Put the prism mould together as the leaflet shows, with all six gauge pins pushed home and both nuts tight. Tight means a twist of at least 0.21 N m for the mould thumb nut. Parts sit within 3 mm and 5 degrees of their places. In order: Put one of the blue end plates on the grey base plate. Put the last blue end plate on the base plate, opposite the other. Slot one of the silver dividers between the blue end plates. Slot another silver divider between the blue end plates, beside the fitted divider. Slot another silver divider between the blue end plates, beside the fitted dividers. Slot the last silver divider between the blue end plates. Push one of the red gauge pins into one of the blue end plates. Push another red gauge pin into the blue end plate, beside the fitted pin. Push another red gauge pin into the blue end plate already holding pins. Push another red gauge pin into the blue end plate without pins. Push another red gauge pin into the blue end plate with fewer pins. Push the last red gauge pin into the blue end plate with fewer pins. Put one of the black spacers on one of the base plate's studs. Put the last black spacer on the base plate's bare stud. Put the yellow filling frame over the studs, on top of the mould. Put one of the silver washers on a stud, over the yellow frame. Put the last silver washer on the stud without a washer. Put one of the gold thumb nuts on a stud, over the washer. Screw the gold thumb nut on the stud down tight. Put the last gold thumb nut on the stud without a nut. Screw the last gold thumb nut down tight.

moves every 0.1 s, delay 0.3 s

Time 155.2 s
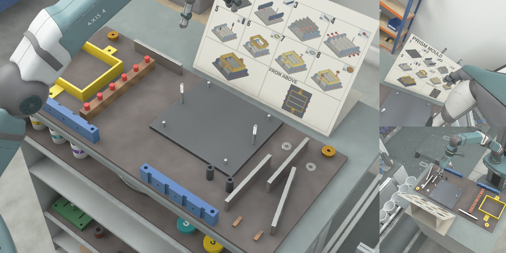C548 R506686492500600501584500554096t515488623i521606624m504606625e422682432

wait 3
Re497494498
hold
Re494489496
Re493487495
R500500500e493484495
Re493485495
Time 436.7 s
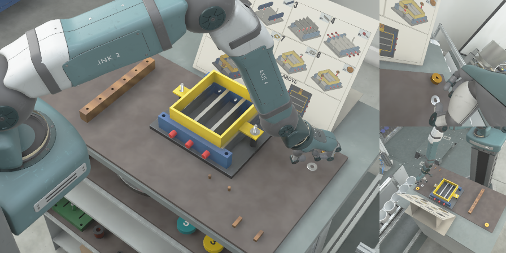C548 R567763457498599511599500517020t517523606i517571607m507543574e501633430

R500508500
hold
hold
hold
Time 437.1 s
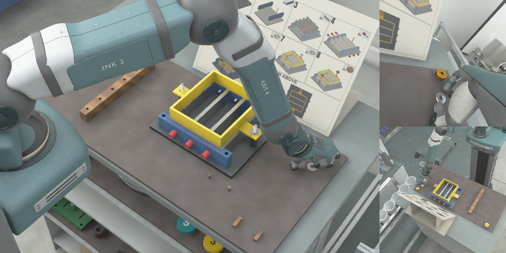C548 R568770457498599511599500517020t517523606i517571607m507543574e503639431

Rt501505500i501495500
hold
Ri500495500
Rt500502500i500495500
Ri501495500
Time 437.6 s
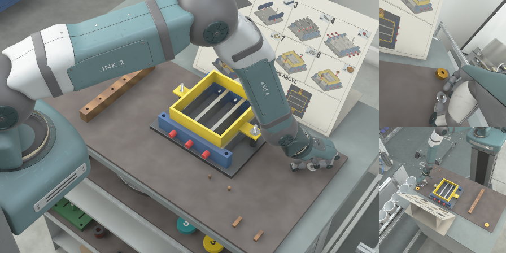C548 R568771457498599511599500517016t517525606i517569608m507543574e503640431

Rt500502500i501495500
Rt500503500i500495500
Rt500501500i499500500
Rt500501499i500498499m500500499
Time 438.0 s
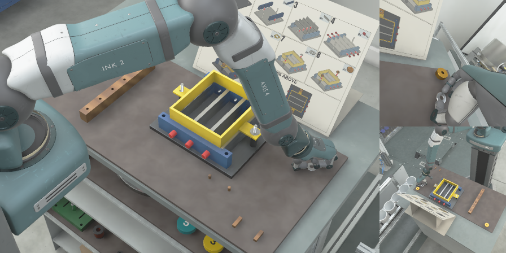C548 R568771457498599511599500517010t517528606i518563608m507543574e503640431

Rt500503498i501497498m500500497
hold
Rt500504498i501495498m500500497
Rm500500497
Rm500500497
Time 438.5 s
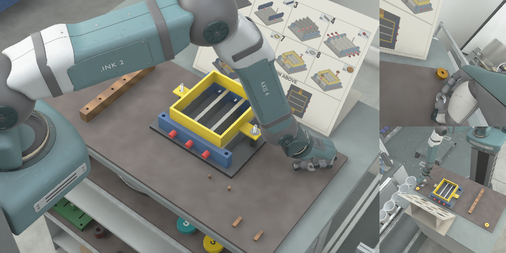C548 R568770457498599511599500517009t518529607i518562608m507544573e503640431

Rm500500497
hold
Rm500500497
R500496500
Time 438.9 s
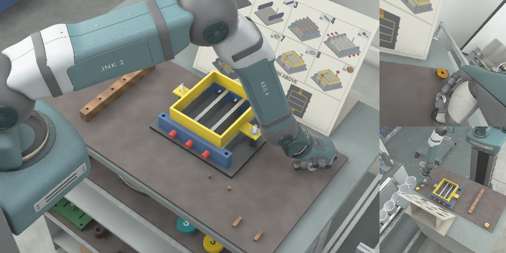C548 R568770457498599511599500517009t518530607i518562608m507544569e503640431

R500490500
R500485500
R500483500
R500485500
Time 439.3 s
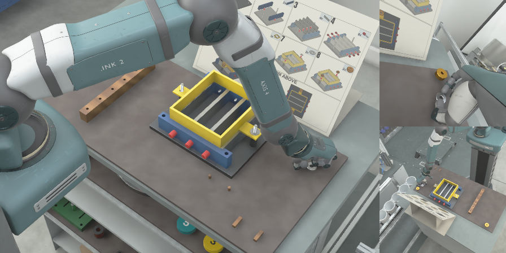C548 R568770457498599511599500517009t518530607i518563608m507544565e503639431

hold
hold
hold
hold
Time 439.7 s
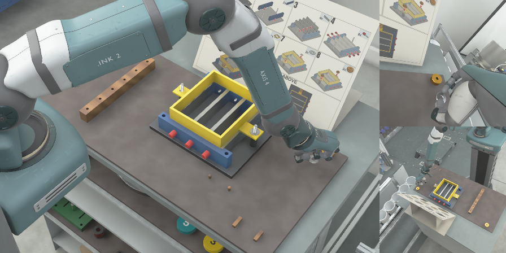C548 R568763457498599511599500517008t518530607i518563609m507544565e502634430

R488489507500498500500
R475477516500495500500
R466468522500493499500
R461467525500492500500
R457470528500491500500
